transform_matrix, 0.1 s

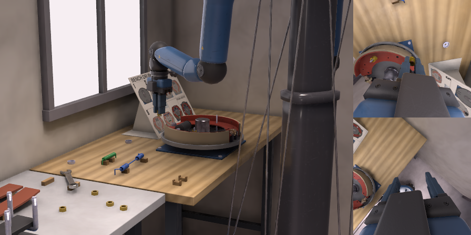R 427 -370 1093, 42 0 -91, 0 -100 0, 69. L 428 275 935, 0 1 -100, 96 29 1, 16. Base. Camera -1552 1109 1412, 89 -40 -23, -42 -91 0
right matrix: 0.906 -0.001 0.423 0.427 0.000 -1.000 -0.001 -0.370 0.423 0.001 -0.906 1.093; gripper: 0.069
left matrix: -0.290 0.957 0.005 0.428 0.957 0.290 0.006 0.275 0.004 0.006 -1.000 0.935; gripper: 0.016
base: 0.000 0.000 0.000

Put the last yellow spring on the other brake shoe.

right matrix: 0.906 -0.001 0.424 0.427 0.000 -1.000 -0.001 -0.370 0.424 0.001 -0.906 1.093
left matrix: -0.291 0.957 0.005 0.433 0.957 0.291 -0.001 0.220 -0.003 0.005 -1.000 0.935; gripper: 0.000
